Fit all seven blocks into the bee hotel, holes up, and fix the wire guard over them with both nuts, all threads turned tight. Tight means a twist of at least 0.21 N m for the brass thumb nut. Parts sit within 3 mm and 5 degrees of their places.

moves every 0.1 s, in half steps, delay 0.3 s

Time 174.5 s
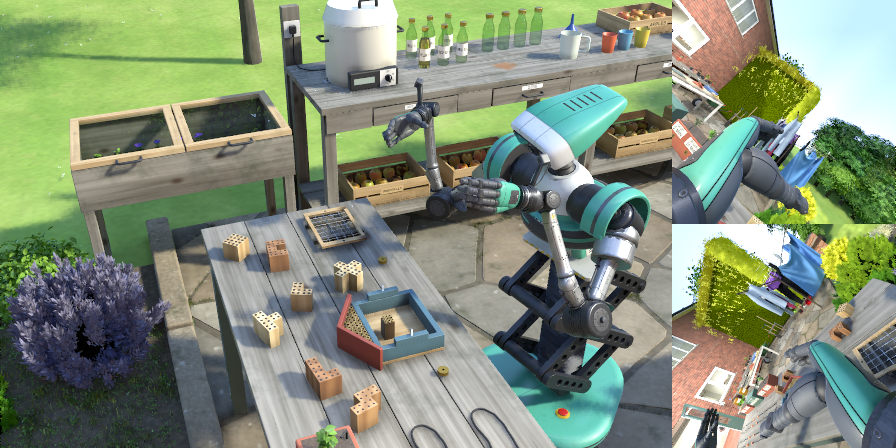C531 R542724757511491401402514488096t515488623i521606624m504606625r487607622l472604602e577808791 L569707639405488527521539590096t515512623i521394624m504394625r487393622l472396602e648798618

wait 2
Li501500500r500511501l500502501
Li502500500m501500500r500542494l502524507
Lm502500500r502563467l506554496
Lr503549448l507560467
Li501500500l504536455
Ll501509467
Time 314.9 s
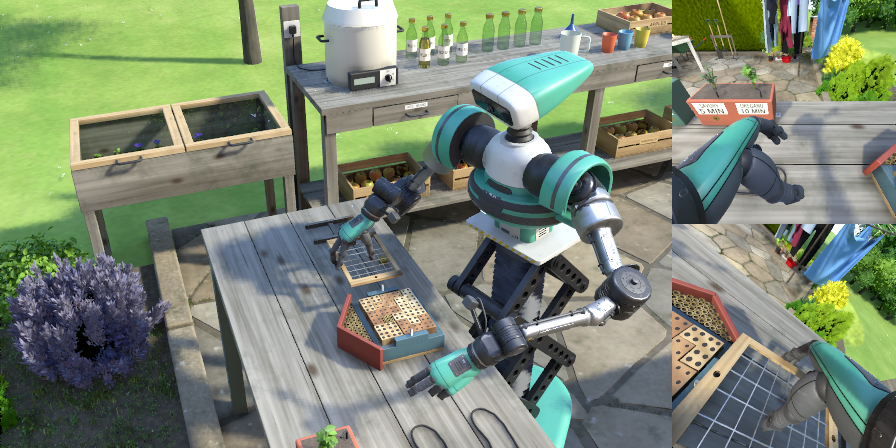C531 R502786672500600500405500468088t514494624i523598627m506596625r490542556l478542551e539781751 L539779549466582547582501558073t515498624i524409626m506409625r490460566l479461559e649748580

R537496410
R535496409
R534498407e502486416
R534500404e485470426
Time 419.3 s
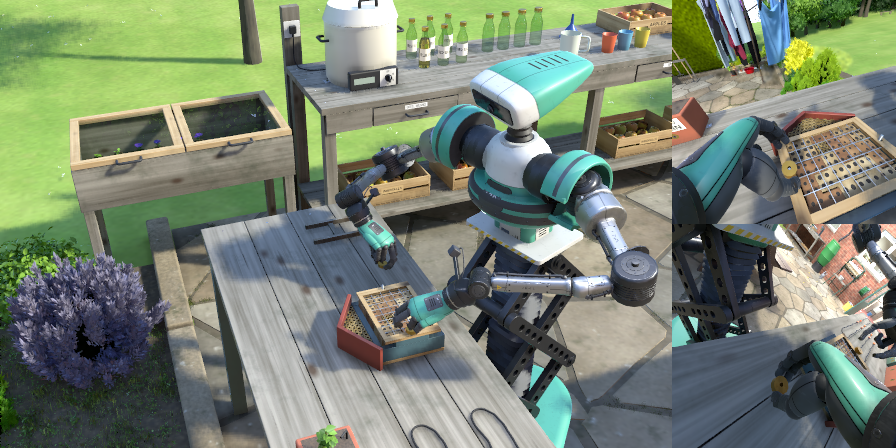C531 R520797687500600500584500446020t515527624i524561625m506562625r490542556l478542551e529762772 L536784606478587544594508532051t515486624i524420626m507420625r490460566l479461559e652736576

R498478451500460500500e460482425
R500478449499462501500e457468430
R500480449499462501500e460462430
R498480451500462500500e464460429
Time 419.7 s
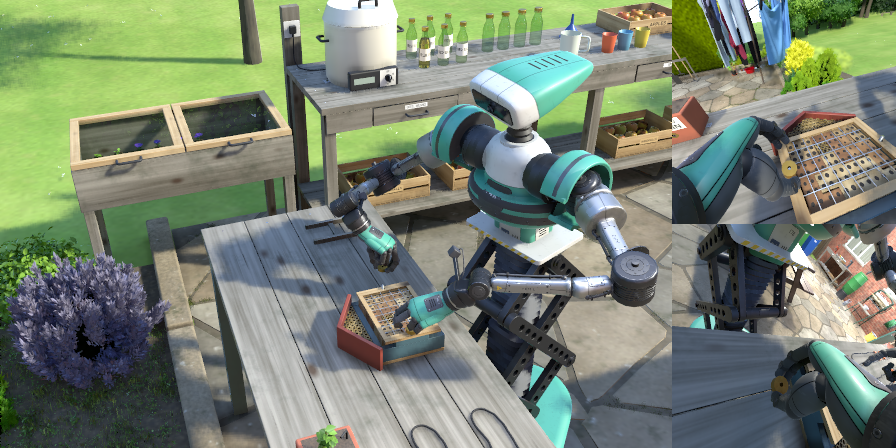C531 R520793676501600500596499472020t515527624i524561625m506562625r490543556l478542551e521763755 L536784606478587544594508532051t515486624i524420626m507420625r490460566l479461559e652736576

R497478449500462500500e468456427
R497478449500462500500e474454427
R498480451499462501500e481454427
R500480455499464501500e489458431
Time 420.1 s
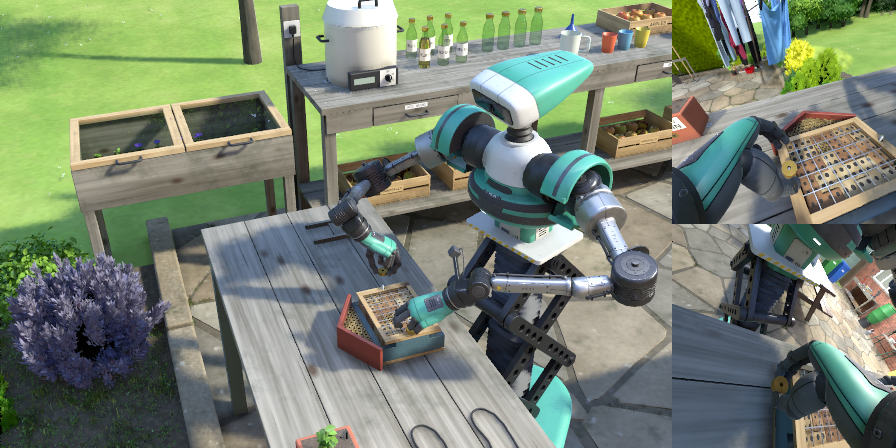C531 R519789666500600500600500499020t515527624i524561625m506562625r490543556l478542551e514755740 L536784606478587544594508532051t515486624i524420626m507420625r490460566l479461559e652736576

R499486467500474500500e494468449
R499492480500484500500e497478468
R499496492
hold
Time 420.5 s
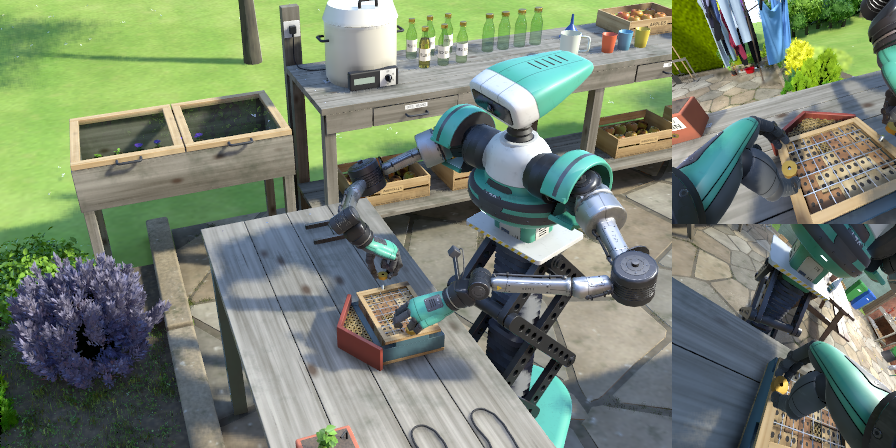C531 R519785657500600500597500523020t515527624i524561625m506562625r490543556l478542551e511747726 L536784606478587544594508532051t515486624i524420626m507420625r490460566l479461559e652736576

hold
hold
R500504500 L504514501499502501500
R500508500e497492500 L506528502
